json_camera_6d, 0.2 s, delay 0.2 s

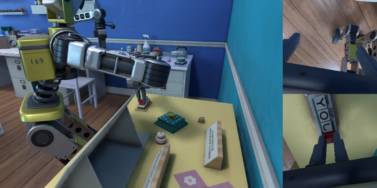R 2 27 971, 13 88 45, 94 4 -34, 15. L -248 -289 1242, 1 92 39, 37 36 -86, 110. Base. Camera 459, -1 -92 -39
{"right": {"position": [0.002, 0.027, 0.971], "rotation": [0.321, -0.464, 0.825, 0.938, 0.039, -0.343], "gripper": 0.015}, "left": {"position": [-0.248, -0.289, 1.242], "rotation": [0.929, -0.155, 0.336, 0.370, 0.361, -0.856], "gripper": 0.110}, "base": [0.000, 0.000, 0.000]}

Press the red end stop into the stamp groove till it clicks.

{"right": {"position": [0.003, 0.033, 0.974], "rotation": [0.328, -0.404, 0.854, 0.944, 0.097, -0.316], "gripper": 0.000}, "left": {"position": [-0.248, -0.289, 1.242], "rotation": [0.929, -0.155, 0.336, 0.370, 0.361, -0.856], "gripper": 0.110}, "base": [0.000, 0.000, 0.000]}
